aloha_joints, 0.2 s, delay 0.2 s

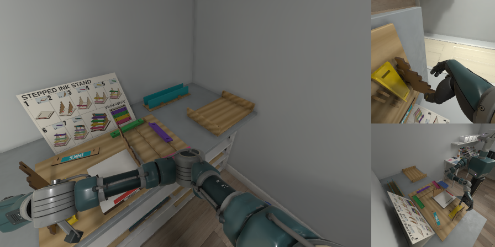R joints 63 -2 -81 100 25 -53 -24, 454 326 115, 77 27 -57, -34 94 -2, 56, tips 15 11 125, 24 82 126, 6 82 125, -10 40 66, -22 39 59. Torso joints 630. Base. Head -21 40. Camera 133 -31 561, 72 -28 -64, -36 -93 0
[1.092, -0.033, -1.415, 1.748, 0.436, -0.929, -0.425, 0.58, 0.015, 0.011, 0.125, 0.024, 0.082, 0.126, 0.006, 0.082, 0.125, -0.010, 0.040, 0.066, -0.022, 0.039, 0.059, 0.630, 0.000, 0.000, 0.000, -0.366, 0.692]

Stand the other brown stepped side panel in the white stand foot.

[1.110, -0.032, -1.439, 1.699, 0.445, -0.864, -0.409, 0.50, 0.015, 0.015, 0.125, 0.024, 0.077, 0.126, 0.006, 0.077, 0.125, -0.010, 0.040, 0.066, -0.021, 0.039, 0.059, 0.628, 0.000, 0.000, 0.000, -0.364, 0.693]
